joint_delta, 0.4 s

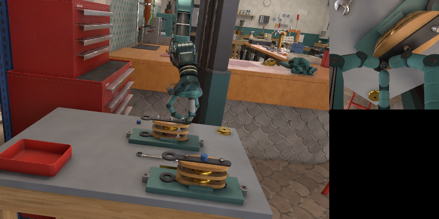R joints -73 22 84 12 -68 163, 203 477 943, 0 1 -100, -1 -100 -1, 19, tips 0 -18 137, 15 9 137, -15 9 136. Torso joints 801. Base. Camera 544 1287 1277, -29 -90 -33, -96 28 10

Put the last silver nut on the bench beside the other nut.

R501500493506504484491t500507497i492496496m507496496 B500500500
